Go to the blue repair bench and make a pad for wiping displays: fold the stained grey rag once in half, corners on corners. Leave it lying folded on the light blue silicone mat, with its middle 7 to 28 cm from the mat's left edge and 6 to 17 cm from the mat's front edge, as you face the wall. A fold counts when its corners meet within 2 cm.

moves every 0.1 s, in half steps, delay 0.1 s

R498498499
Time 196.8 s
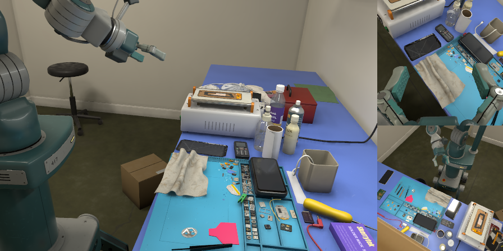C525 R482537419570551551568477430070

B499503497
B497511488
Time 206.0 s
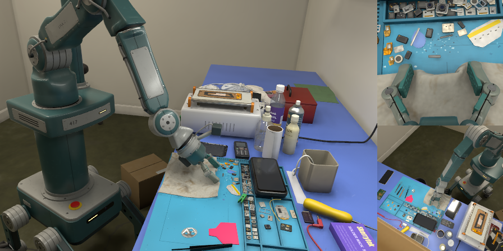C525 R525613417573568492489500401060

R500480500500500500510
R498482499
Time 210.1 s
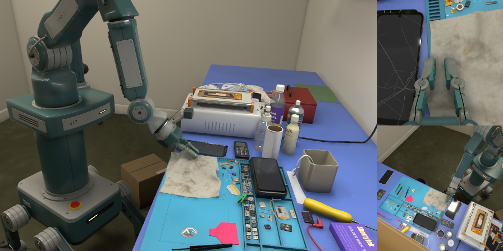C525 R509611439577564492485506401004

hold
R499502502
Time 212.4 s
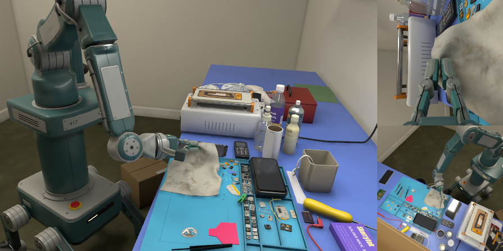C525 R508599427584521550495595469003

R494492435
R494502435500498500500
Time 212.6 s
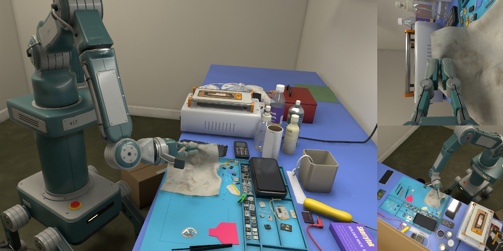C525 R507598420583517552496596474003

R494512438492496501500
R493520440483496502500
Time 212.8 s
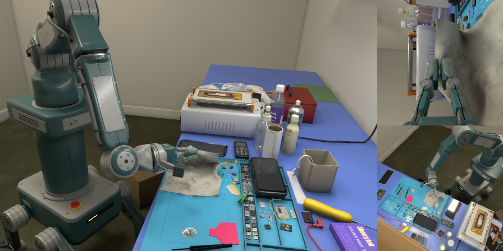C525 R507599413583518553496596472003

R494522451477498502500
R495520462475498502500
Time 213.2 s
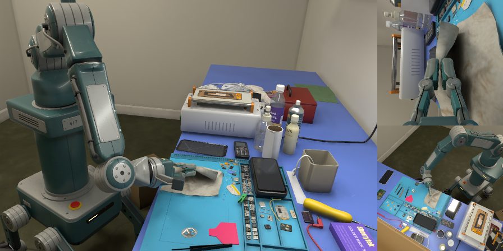C525 R506604403581528551496590457003

R498516493462500502500
R498516496462500502500
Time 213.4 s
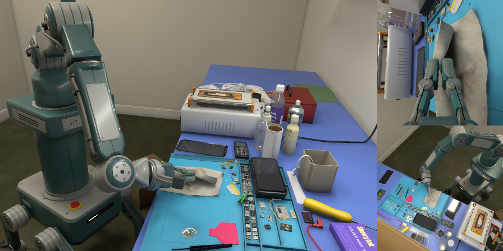C525 R506606401581536547495583445003

R498514496466500503500
R500510497475500502500
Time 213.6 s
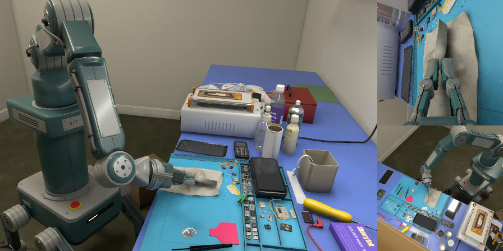C525 R505608401580543541494575434003

R498502499486500501500
hold
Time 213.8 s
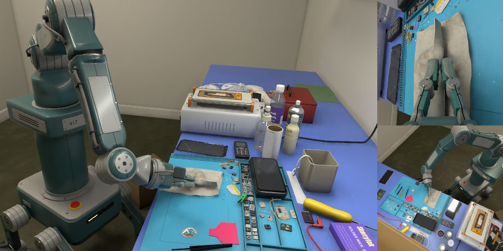C525 R505609400580547538494569428003

hold
R499498502
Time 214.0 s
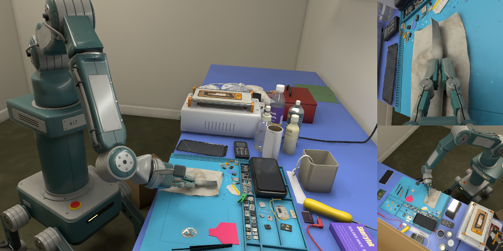C525 R505609400580547537493569428003

hold
hold
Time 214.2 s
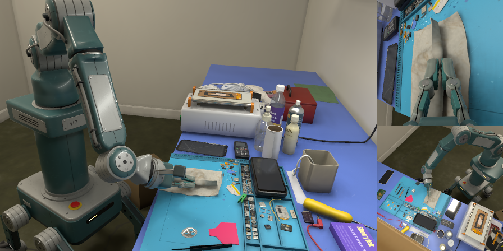C525 R505609400580547537493569428003

R499494494498500499518
R499490486
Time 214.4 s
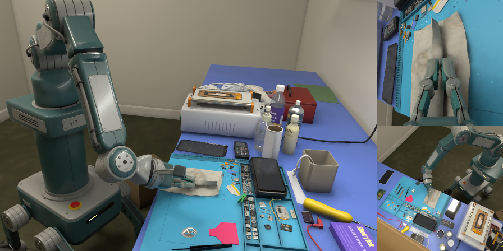C525 R505609400580547537494568427005

R498490475497500500500
R497492466494500501500
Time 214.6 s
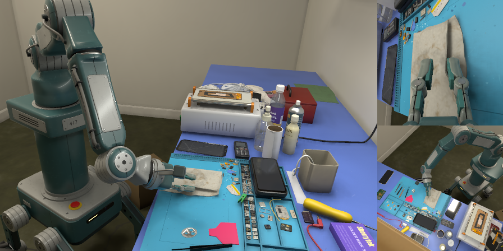C525 R505608397580547537494568427021

R494488464492500501500
R494480466487500500500
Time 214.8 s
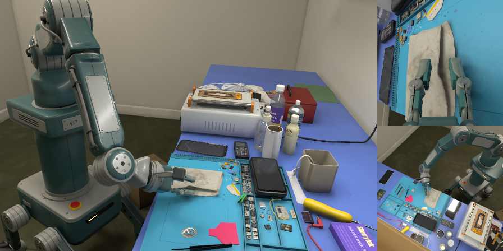C525 R505608393580549536493566425021

R491468477479500501500
R492462488472500503500
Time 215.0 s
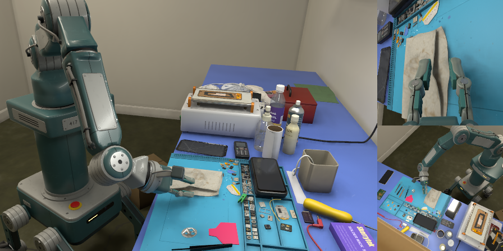C525 R504605390580551532494560420021

R491462495472500503500
R493472499479500501500
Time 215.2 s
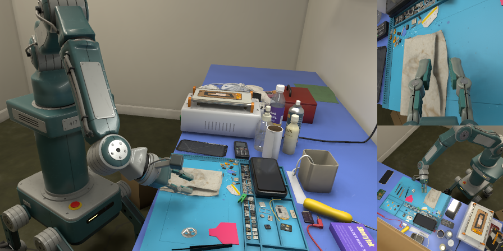C525 R503601390579555526493551414021

R496482502489500501500
R499492502
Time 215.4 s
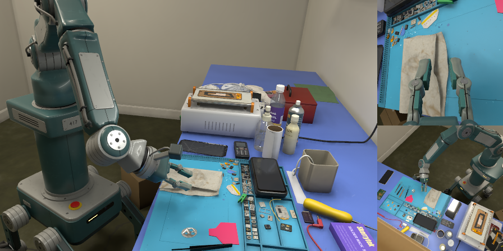C525 R503599390579557524493547412021

hold
hold
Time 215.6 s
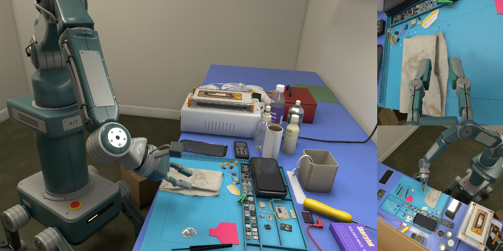C525 R503599390579557524493547412021

R497484510493500499540
R492470519486500501540
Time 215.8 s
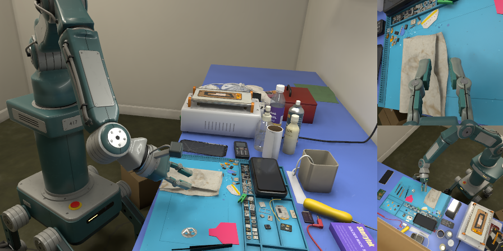C525 R503598390579557523493545411021

R487452531477500502540
R485442540470500501540
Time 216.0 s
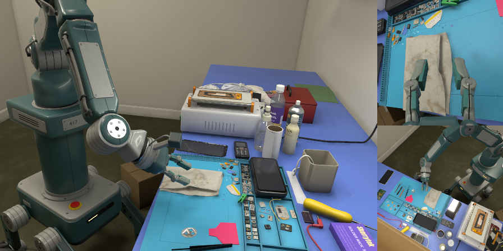C525 R501594393578559518492538408044

R484432544465500502526
R482430544465500505500
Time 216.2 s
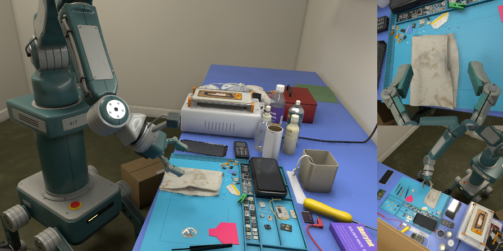C525 R500587398578562510492526404069

R483430546466500503500
R483436543469500503500
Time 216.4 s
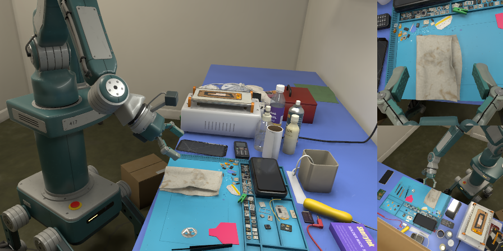C525 R498580402577563502491514401070

R486452533475500502500
R491466521483500502500
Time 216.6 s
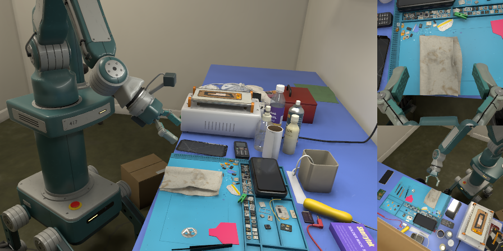C525 R496575406577564495491503400070

R497482510
hold
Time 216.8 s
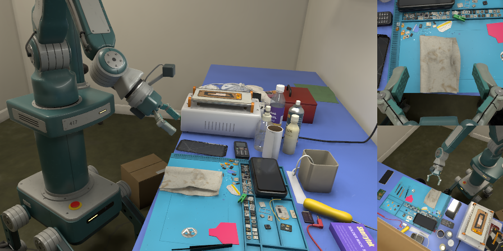C525 R496573407576564493491500400070

hold
hold
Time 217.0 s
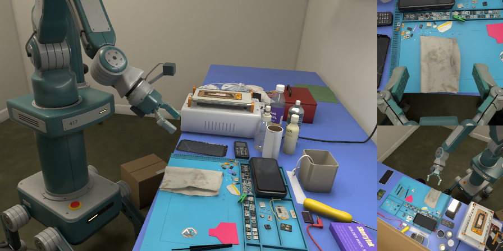C525 R496573407576564493491500400070

hold
hold
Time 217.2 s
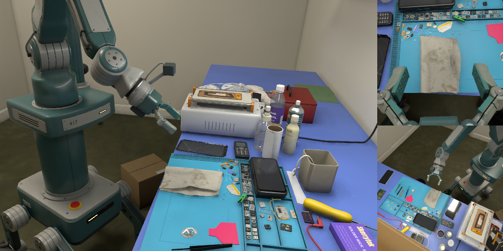C525 R496573407576564493491500400070

hold
hold
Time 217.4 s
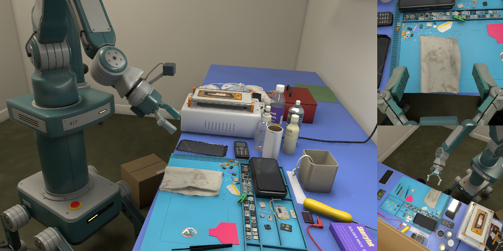C525 R496573407576564493491500400070

hold
hold
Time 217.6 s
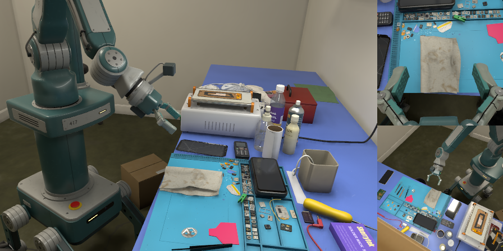C525 R496573407576564493491500400070

done
